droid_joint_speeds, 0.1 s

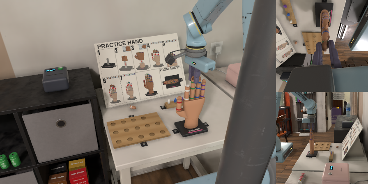R joints -14 8 -19 122 -13 58 54, 427 -21 229, 1 -1 -100, -97 -24 0, 15. Torso joints 472. Base. Camera -216 359 608, 83 -23 -51, -28 -96 -3

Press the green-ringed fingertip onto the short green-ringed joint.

[0.00, 0.00, 0.00, 0.00, 0.00, 0.00, 0.00, 0.66, 0.000, 0.000, 0.000, 0.00]
